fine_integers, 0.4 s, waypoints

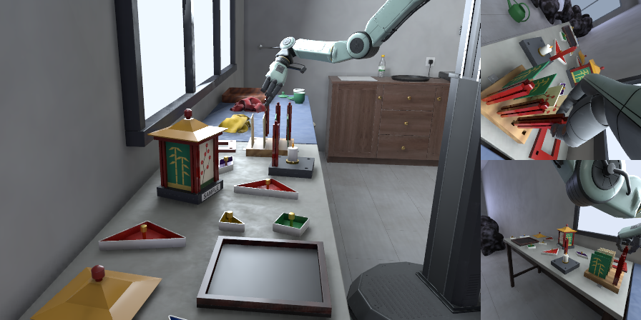R 579 -374 196, 43 -11 -90, 25 97 0, 6, tips 20 38 148, 21 72 150, 8 53 82, -13 48 73. Base. Camera 943 1405 515, -13 -94 -30, -99 14 0
57885,-37385,19633,3456,26645,-775,568,1959,3787,14813,2135,7225,14969,791,5306,8242,-1333,4842,7333,0,0,0

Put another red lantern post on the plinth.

57778,-36124,28155,3810,26379,-1197,0,2027,4492,14603,2222,6586,14774,797,5313,7724,-1335,4972,6933,-9,0,0
